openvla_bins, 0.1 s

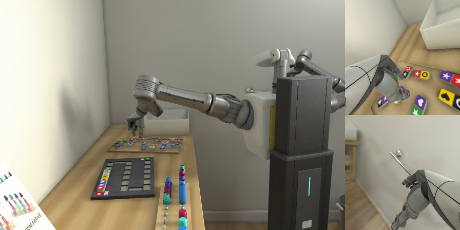R 741 -161 2107, 2 98 20, -30 -18 93, 104, tips 9 -10 133, 25 112 135, 7 113 135, -11 113 131. L -200 111 1889, 2 98 20, 72 12 -68, 20, tips 14 -25 135, 16 -76 136, 7 -47 80, -11 -44 71. Base. Camera 1349, -2 -98 -20

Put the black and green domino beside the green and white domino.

128 128 128 128 128 128 255 128 128 128 128 128 128 128 128 128 128 128 128 111 130 126 128 144 131 49 128 128 128 128 128 128 128 128 128 128 128 128 128 128 128
